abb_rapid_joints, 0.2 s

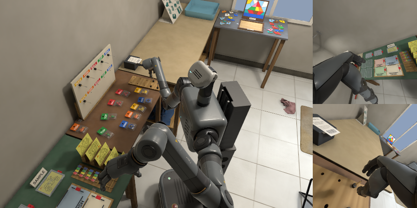R joints 11 19 78 100 144 91 -140, 196 -751 875, -3 -5 -100, -61 -79 6, 44, tips 17 17 124, 26 77 124, 6 78 125, -15 78 121. L joints 56 97 -3 105 98 -103 31, 467 387 1355, 0 0 -100, -100 0 0, 96, tips 17 13 122, 29 -106 123, 6 -107 125, -18 -107 121. Torso joints 653. Base. Camera 414 777 2098, -11 -69 -71, -99 15 1
T_ROB_R: MoveAbsJ [11.0,18.9,77.9,100.2,143.6,91.2,-139.9], vmax, fine, tool0;
T_ROB_R: g_MoveTo 44.3;
T_ROB_R: Set_thumb [16.8,16.6,123.9];
T_ROB_R: Set_index [26.3,77.1,124.4];
T_ROB_R: Set_middle [5.6,77.7,125.0];
T_ROB_R: Set_ring [-15.3,77.7,121.0];
T_ROB_L: MoveAbsJ [56.3,97.4,-2.9,105.4,98.3,-102.9,30.5], vmax, fine, tool0;
T_ROB_L: g_MoveTo 96.0;
T_ROB_L: Set_thumb [16.8,12.6,122.0];
T_ROB_L: Set_index [29.1,-106.0,123.5];
T_ROB_L: Set_middle [5.6,-106.9,124.6];
T_ROB_L: Set_ring [-18.0,-107.0,121.0];
Set_torso [652.7];
Set_base [0.0,0.0,0.0];

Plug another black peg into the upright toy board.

T_ROB_R: MoveAbsJ [10.8,18.2,78.1,99.0,143.6,89.5,-138.8], vmax, fine, tool0;
T_ROB_R: g_MoveTo 38.4;
T_ROB_R: Set_thumb [16.8,20.6,123.9];
T_ROB_R: Set_index [26.3,74.1,125.4];
T_ROB_R: Set_middle [5.6,72.7,125.0];
T_ROB_R: Set_ring [-15.3,73.7,121.0];
T_ROB_L: MoveAbsJ [56.5,97.3,-3.0,105.5,98.2,-103.0,30.6], vmax, fine, tool0;
